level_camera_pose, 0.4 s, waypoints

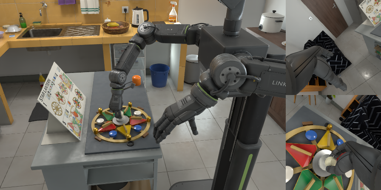R -124 750 1039, 7 95 30, -19 31 -93, 24, tips 13 20 105, 20 57 105, 6 57 106, -8 35 48, -18 35 43. L 83 404 472, 0 100 0, 99 0 10, 81, tips 13 10 103, 18 -89 104, 3 -90 105, -11 -90 102, -24 -88 86. Base. Camera 830, 0 52 85, 100 0 0
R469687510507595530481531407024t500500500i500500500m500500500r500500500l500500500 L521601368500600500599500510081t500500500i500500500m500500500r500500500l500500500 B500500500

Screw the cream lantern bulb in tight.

R469688510529595508408530475010t503525492i498488496m500487495r500501499l500500501
